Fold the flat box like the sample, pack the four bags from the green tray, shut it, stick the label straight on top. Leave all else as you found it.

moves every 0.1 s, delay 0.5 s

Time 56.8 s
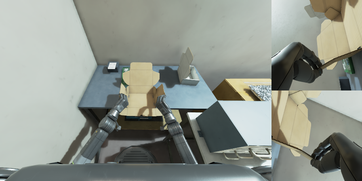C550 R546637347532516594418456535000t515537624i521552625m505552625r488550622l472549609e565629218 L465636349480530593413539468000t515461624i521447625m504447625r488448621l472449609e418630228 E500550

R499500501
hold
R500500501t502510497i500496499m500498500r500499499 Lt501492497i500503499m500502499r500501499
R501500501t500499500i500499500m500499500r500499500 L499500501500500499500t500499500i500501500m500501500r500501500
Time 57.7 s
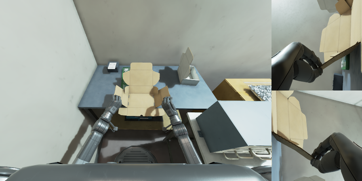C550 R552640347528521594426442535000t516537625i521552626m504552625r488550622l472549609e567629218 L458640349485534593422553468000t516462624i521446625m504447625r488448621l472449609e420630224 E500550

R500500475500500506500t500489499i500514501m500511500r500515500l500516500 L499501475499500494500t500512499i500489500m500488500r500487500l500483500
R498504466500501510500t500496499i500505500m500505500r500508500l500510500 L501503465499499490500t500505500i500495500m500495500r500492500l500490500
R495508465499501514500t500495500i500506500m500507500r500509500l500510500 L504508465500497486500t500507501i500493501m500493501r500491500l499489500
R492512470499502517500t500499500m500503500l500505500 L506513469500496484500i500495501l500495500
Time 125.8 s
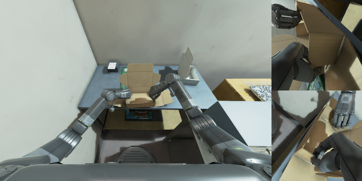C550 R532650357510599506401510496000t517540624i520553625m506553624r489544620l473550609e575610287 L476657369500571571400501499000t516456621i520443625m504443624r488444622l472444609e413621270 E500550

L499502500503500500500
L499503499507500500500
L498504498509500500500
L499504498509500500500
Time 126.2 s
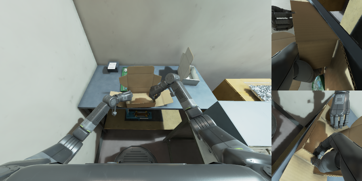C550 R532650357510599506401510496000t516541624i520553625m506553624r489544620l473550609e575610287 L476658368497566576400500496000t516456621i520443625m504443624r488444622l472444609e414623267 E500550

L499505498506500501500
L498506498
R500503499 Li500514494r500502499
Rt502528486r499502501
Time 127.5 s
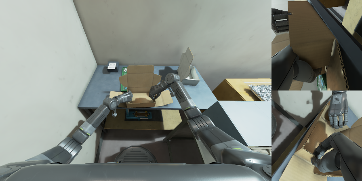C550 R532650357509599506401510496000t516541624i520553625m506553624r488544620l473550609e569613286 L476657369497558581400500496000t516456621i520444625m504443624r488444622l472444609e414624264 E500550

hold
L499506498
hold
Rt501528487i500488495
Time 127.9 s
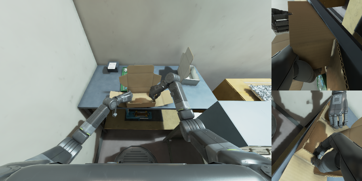C550 R532649357509599506401509496000t516541624i520552625m506553624r487546621l473550609e560616285 L476657369497558581400500496000t516456622i520444625m504443624r488444622l472444609e414624264 E500550

Rt501520492i500491497m499490495
R501502499t500506498i500497499m500497499r501500500
Rt500499500i499500500m501500500r500501500l500501500e505500499
R502502500i499501500m501501500r500502500l500502500
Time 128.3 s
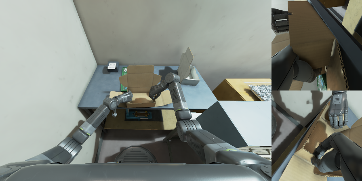C550 R532649357509599506401510496000t516541624i520552625m506553624r487546621l473550609e559616285 L476657369497558581400500496000t516456622i520444625m504443624r488444623l472444609e414624264 E500550

R502501500t500501500i499500500m500500499r499500500l500501500e509499500
R502500500t500501500i500500499m500500499r500501500e510498500
R502496501t500498499i500502499m500503500r500504500l500503500e511497501 Lt502481491i500515494r500502499l501500500
R504482501500501501500t500491499i501510499m500509500r499515501l499512500e516493504
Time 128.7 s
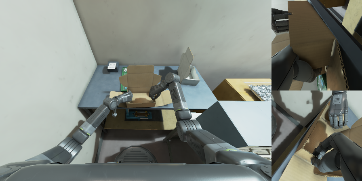C550 R532649357509599506401510496000t516539624i520553625m505554625r488546621l473550609e560616285 L477657369497558581400500496000t516456622i520444625m504443624r488444623l472444609e414624264 E500550

R506472501500503501500t499495499i501505500m500505500r500511501l500505500e516492505
R508475501500509501500t499493500i501508501m499507501r500510500l498511500
R508485502500515502500m499505501r500508500l500508500
R509492503500518503500t500491501i500509501m499510501r500512500l501510500
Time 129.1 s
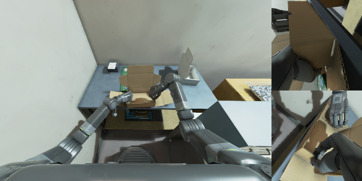C550 R532649357510599506401510497002t516538624i520555625m506555624r488547621l473552609e563615286 L476657369497558581400500496000t516456622i520444625m504443624r487444623l472444610e414624264 E500550

R509494504499519503500t500497500i500503500m499504500r500506500l501505500
R509495504499519503500t500493500i500507500m500507500r500508500l500508500
R508494504500518503500t500498500i500502500m500501500r500502500l499503500
R508495503500518502500t500493500i500506500m500506500r500506500l500507500
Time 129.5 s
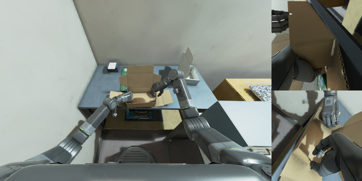C550 R535640357509600505401508508019t515530624i521564625m505564625r487562621l472565609e568614286 L476657369497558582400500496000t516456622i520444625m504443624r487444622l473443610e414624264 E500550

R508494503500519502500t500497500i500502500m500502500r500502500l500503500
R509495503499519503500t500495500i500504500m500504500r500504500l500504500 Li500516493m500505498r500501500l499500500
R509495503499519503500l500502500
R512498503500519502500i500503500m500503500r500503500l500502500
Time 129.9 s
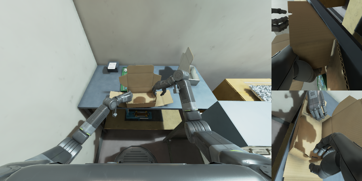C550 R539638359505600502406504534033t515523624i521571625m504571625r487571621l473573609e569616282 L476657369497558582400500496000t516456622i520444625m504443624r487444622l473443610e414624264 E500550

R515502503500519501500t500498500l500502500 Li499515493m500504498l501503499
R518506502500518500500e497507489
R520509501500519500500i500501500
R521510501500519500500
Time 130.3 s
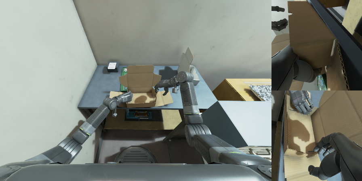C550 R543636360501600500419501559041t515519624i521575625m504575625r487575621l473577609e568618279 L476657369497558582400500496000t516456622i521444625m504443624r487444623l472443610e414624264 E500550

R522510502500518499500m500501500r500501500l500501500 Ll500501500
R522509502500518499500
R522510502500519500500t500499500i500501500e503504489
R523510502500519500500e503504490
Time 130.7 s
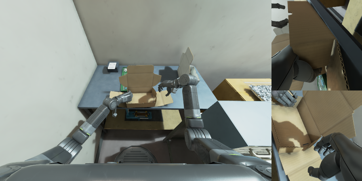C550 R550638361500600500438500579045t515517624i521577625m504577625r487577621l473579609e567621274 L476657369497558582400500496000t517456622i521444625m504443624r487444623l472444609e414624264 E500550

R527510502500519499500
R535511503500519499500
R538511503500517500500
R526507502501510500500
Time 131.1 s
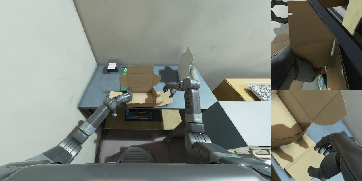C550 R558642362500600500458500591045t515517624i521577625m504578625r487578621l473580609e567623271 L476657369497558582400500496000t517456622i521444625m504443624r487444623l472444610e414624264 E500550

hold
R500499500500500499500
hold
hold
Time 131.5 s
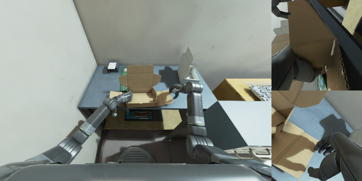C550 R574648363500600500487500599047t515516624i521578625m504578625r487578621l473580609e569624268 L476657369497558582400500496000t517456622i521444625m504443624r487444623l472444610e414624264 E500550

R498499500500500500500
R498503500 Lt502480490i499516493m500505497r500501500l500499500
R496517497
R493526495m500501500r500501500l500501500
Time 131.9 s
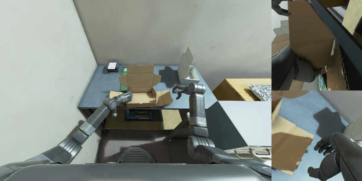C550 R576648363500600500490500600047t515516624i521578625m504578625r487578621l473580609e570624267 L476657369497558582400500496000t516456622i521444625m504443624r487444623l472444610e414624264 E500550

R488512495 Lt502481490m501504498l501503499
R485489497e502500498
R483476499500499500500e508497502
R483473499500498500500e506497505 Ll500501500
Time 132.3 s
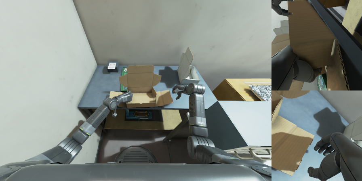C550 R575651363500600500490500600047t515516624i521578625m504578625r487578621l473580609e569625266 L476657369497558582400500496000t517456622i521444625m504444624r487444623l472443610e414624264 E500550

R481474499500496500500 L499507498502500500500
R479475500500494500500
R477476501499491500500i501500500 L498508497501501500500
R477478502499489500500t500499500 L498508497500501500500
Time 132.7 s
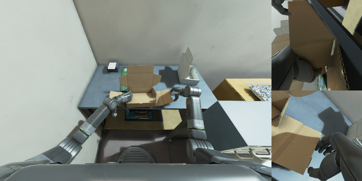C550 R570650362500600500490500600047t515516624i520578625m504579625r487578621l473581609e569625264 L476657369497558582400500496000t517456621i521444625m504444624r487444623l472444609e414624264 E500550

R480483502500486500500 L499509497499500501500
R483488502500484501500i501502500r500501500 L499509497499500501500
R487493502500483501500 Lt503481491m500503499r501505498l501499500
R489495501500482500500t500499500i501502500m500501500l500501500 Lt503482492i499515494m500501500l501501500
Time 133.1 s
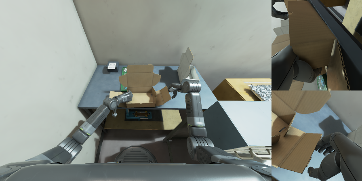C550 R562640362500600500482500598047t515516624i520578625m504579625r487579621l473581609e569624268 L476657369497558582400501496000t516456621i521444625m504444624r487444623l472444610e414624264 E500550

R490497501500481500500i501502500 L500509497t503481491i499515493m500502499r500502499
R491497501500481500500t500499500i501502500m500501500r500501500l500501500
R490498501500481500500i501502500 Li499516493m500503498l500499500
R490498500500481500500t500499500i501503500m500501500l500501500
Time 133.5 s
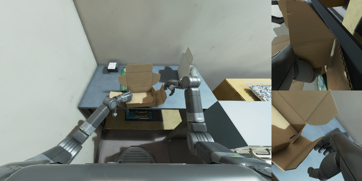C550 R555635363500600500462500592048t515515624i521578625m504579625r487579621l473581609e571621273 L476657369497558581400501495000t516456621i521444625m504444624r487445623l472445609e414624264 E500550

R490498501500481500500
R491498501500483500500i500501500
R494499500500489500500i499499500 Li500515493m500502499r500501500l500502499
hold
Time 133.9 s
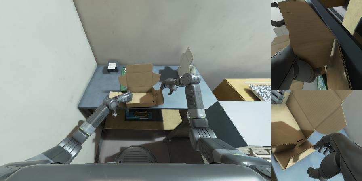C550 R551634363500600500438500578050t515514624i521579625m504580625r487580621l473582609e574618277 L476657369497558581400501496000t515456622i520444625m504444624r487445623l472445610e414624264 E500550

hold
R500499500 Lt503480490i499516493m500503499l500500501
hold
R499500500500502501500
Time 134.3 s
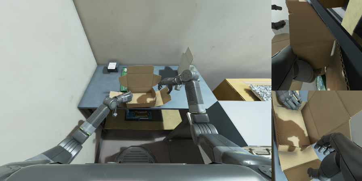C550 R548633363500600500421500562052t515514624i522581625m504580625r487580621l473583609e575615281 L476658368496560580400500495000t516456622i520444625m504444624r487445622l473444609e414624264 E500550

R497502501499509501500
R494505501499516502500
R493506501499519502500e485511489
R494506501499520502500 L498507498501501500500
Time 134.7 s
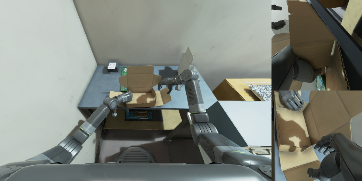C550 R548633363500600500421500562052t515514624i521581625m504580625r487580621l473583609e575615281 L476658368496560580400500495000t517456622i522444625m504444624r487445623l473444610e414624264 E500550

R494506501499520502500
R494506501500519502500
R494506501500519502500e496507490 L499507498
R493506501499519502500e500505492
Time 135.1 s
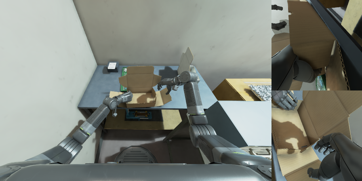C550 R547635363497600499434499575052t515514624i521581625m504580625r487580621l473583609e571618278 L476658368496560580400500495000t517456622i522444625m504444624r487445623l473444610e414624264 E500550

R494506501499520502500e504503493
R493509501499519502500e500504493
R494516500499516503500e499504491
R494521500499513503500e500504490
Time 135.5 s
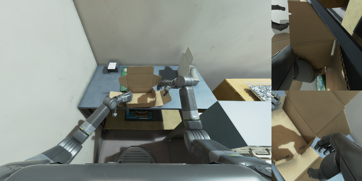C550 R544638364494600499458498591052t515514624i521581625m504580625r487580621l473583609e567622274 L476658369497560580400500495000t517456622i522444625m504444624r487445623l473444610e414624265 E500550

R497515500e502502494
R499506500 Lt503479489r501500500l501499499
R500501500500500500500
hold
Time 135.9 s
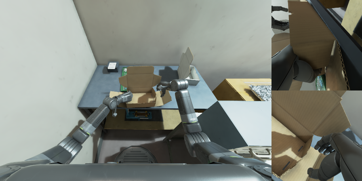C550 R542642364490600500484499599052t515514624i521581625m504580625r487580621l473583609e567623270 L476658369497560580400500496000t517456622i523444625m504444624r487445623l473444610e414624265 E500550

R499499500t500499500r501501500 Lt502480490r500501500l499501500
R495503499500502501500m500501500r501502500l500501500
R489509499499505503500r500501500e494503497
R483511499499505504500t500497500i500502500m500503500r500503500l500503500e497501498
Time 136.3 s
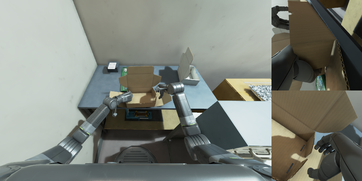C550 R541647364489599500490499599052t515514624i521581625m504580625r487580621l473583609e568624269 L476658369497560580400500495000t517456621i523444625m504444624r488444623l473444609e414624265 E500550

R479506500499504505500t500499500i500501500m500501500r500500501l499500500e501499501
R479502500499503505500t501495500i500505500m500504500r500504500l500504500e500499502
R481501500499503504500t501499500i500502500m500499500r499500500l500501500e499500502
R484500499500503503500t501493500i500507500m500505500r500505500l500505500e498500502
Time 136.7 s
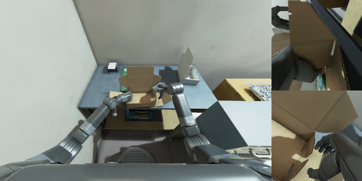C550 R539648364487599500493499600053t515513624i521581625m504581625r488581621l473583609e566625268 L476658369497560580400500495000t517456621i523444625m504444624r487444623l473444609e414624265 E500550

R486500499500502503500t501497501i500503500m500501500r500501500
R487499499500501503500t501492500i500508500m500506500r500505500l500504499
R489500500t502495500i501504500m500501500r500501500l500501500e499499502 Lr500499500l500501500
R491500500500500501500t502491499i501509499m500506500r500506500l500504499e502498503
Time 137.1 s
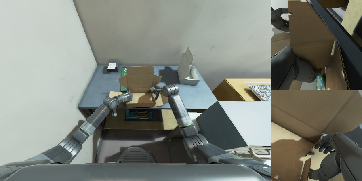C550 R531650364481598499499500600059t514510624i521584625m504584625r487584622l472587609e566624269 L476658369497560580400500495000t517456621i523444625m504444624r487444623l473444609e414624265 E500550

R492500500500500501500t502493500i501505500m500502500r500503500l500502500
R492499500t502490499i501509499m500507500r500507500l500505498 Li497516493r500505497l501500500
R492499500500500501500t502493500m500503500r500503500l500502499e501499503
R494499500t502491499i500509499m500507500r500507500l500505498e504498503 Lr500503499
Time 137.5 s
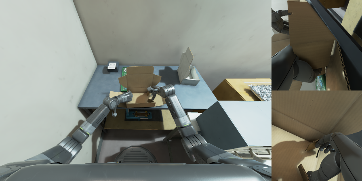C550 R525650364477597500501500600070t514504624i521591625m504588625r487588622l472591609e565625269 L476658369497560580400501496000t517456621i523444625m504444624r487444623l473445609e414624265 E500550

R495499500i500506499m500503500r500503500l500502499 Li500515493r500501500l499501499
R495499500t501492498i500507499m500508500r500507500l500506497
R495499500r500506500
R496500500 Li500516493l500499500
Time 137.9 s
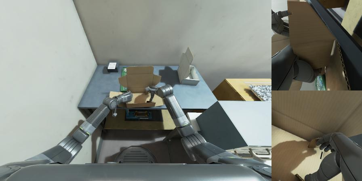C550 R522650364476597500501501600086t515495624i521599625m504593625r487594622l472595607e565624270 L476658368497560580400500496000t517456621i520443625m504444624r487445622l473445610e414624265 E500550

Rt500498499i500501500
R499500499t500499499i500499500
Rt501500499
Rt501501500i501499500
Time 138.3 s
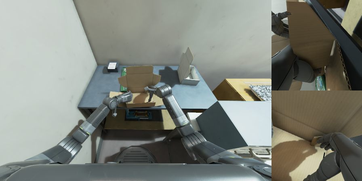C550 R520650364476597500501501600096t516488623i521606624m504601626r487601622l472601604e565624270 L476658368497560580400500496000t516455621i520443625m504444624r487445622l472445609e414624265 E500550

Rt501504502
Rt501505502i500501500
Rt501506502
Rt500504500
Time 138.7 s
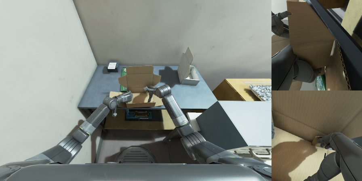C550 R520650363476597500501501600096t516488622i521603625m504602625r487603622l472602604e564624270 L476658368497560580400500496000t517456621i521443625m504444624r487445622l473444609e414624265 E500550

hold
hold
hold
R502486501500500499500t499501502i500499500m501499500r500499500l500501500
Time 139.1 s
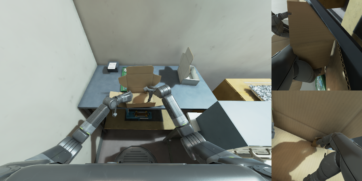C550 R520650363476597500501501600092t517494624i521602626m504602626r487603622l472602604e564624270 L476658368497560580400500496000t516456621i521443625m504444624r487445622l473444609e414624265 E500550

R505474502500499497500t499503501i500497500m500496500r500496500l500497502
R514470503500498496500t499503500i500496500m500496500l500494503 Lr501500500
R525475502500497495500t499501499i500497500m500496500r500494500
R538481501501496494500t499501499i500496500m500495500
